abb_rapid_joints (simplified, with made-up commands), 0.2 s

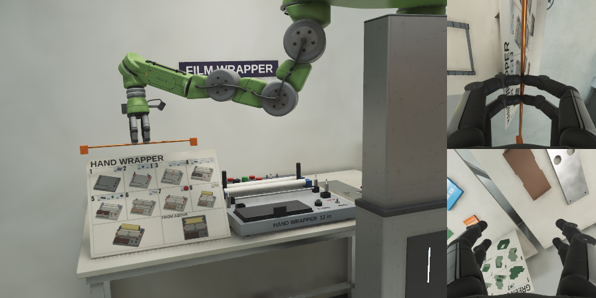R joints 36 17 79 17 119 149 28, 494 -492 313, 0 0 -100, 56 83 0, 115, tips 19 -65 147, 18 66 147, -18 66 147, -18 -65 147. L joints 57 26 67 17 101 157 51, 323 649 303, -21 0 -98, -98 -1 21, 0, tips 18 8 130, 18 -8 130, -18 -8 130, -18 9 131. Torso joints 839. Base. Camera -866 738 462, 95 -29 -15, -30 -95 -4
T_ROB_R: MoveAbsJ [35.6,16.8,79.3,17.2,119.1,148.9,27.6], v10, fine, tool0;
T_ROB_R: g_MoveTo 115.4;
T_ROB_R: Set_thumb [18.7,-65.4,146.8];
T_ROB_R: Set_index [18.4,66.0,146.9];
T_ROB_R: Set_middle [-18.4,65.5,146.9];
T_ROB_R: Set_ring [-18.4,-65.3,147.0];
T_ROB_L: MoveAbsJ [56.8,25.9,67.3,16.9,100.5,157.4,51.0], v10, fine, tool0;
T_ROB_L: g_MoveTo 0.0;
T_ROB_L: Set_thumb [18.4,8.3,130.4];
T_ROB_L: Set_index [18.4,-7.7,130.4];
T_ROB_L: Set_middle [-18.4,-7.8,130.3];
T_ROB_L: Set_ring [-18.4,8.6,130.5];
Set_torso [838.8];
Set_base [0.0,0.0,0.0];

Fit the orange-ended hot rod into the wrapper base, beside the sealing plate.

T_ROB_R: MoveAbsJ [35.6,17.1,78.8,17.2,119.2,148.7,27.7], v10, fine, tool0;
T_ROB_R: g_MoveTo 115.5;
T_ROB_R: Set_thumb [18.7,-65.2,146.9];
T_ROB_R: Set_index [18.4,65.8,147.0];
T_ROB_R: Set_middle [-18.4,65.9,147.0];
T_ROB_R: Set_ring [-18.4,-65.0,147.0];
T_ROB_L: MoveAbsJ [56.6,26.6,68.8,14.9,99.5,158.4,50.2], v50, fine, tool0;
T_ROB_L: Set_thumb [18.4,-0.5,125.1];
T_ROB_L: Set_index [18.4,8.3,119.3];
T_ROB_L: Set_middle [-18.4,9.2,118.3];
T_ROB_L: Set_ring [-18.4,-9.4,117.5];
